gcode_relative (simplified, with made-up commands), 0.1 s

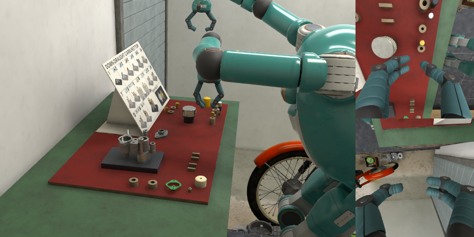R 540 -526 297, 1 0 -100, 100 1 1, 42, tips 0 -30 129, 12 29 130, -12 29 130. L 443 -93 102, 0 -1 -100, -100 2 0, 21, tips 0 20 145, 12 -18 147, -12 -18 146. Base. Camera 303 1259 610, 17 -91 -39, -98 -19 2

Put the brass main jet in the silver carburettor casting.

T1 G91 G1 X0.0 Y0.0 Z0.0 A0.0 B0.0 C0.0 S42.0
T2 G91 G1 X-6.6 Y-8.7 Z-5.0 A0.0 B0.0 C0.0 S20.5
